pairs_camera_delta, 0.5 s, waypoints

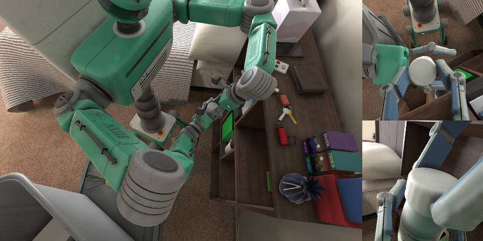R 155 -67 698, 66 -67 35, 75 61 -24, 52. L 129 -54 641, -37 22 90, 42 -83 38, 43. Base. Camera 1582, 3 -39 -92

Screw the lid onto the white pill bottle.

R: position x=+3 y=-4 z=+1 rotation rx=+0.9 ry=+0.7 rz=-0.3 grip=-51 | L: position x=+0 y=+0 z=+0 grip=-10 | base forward=+0 left=+0 turn_left=+0.0
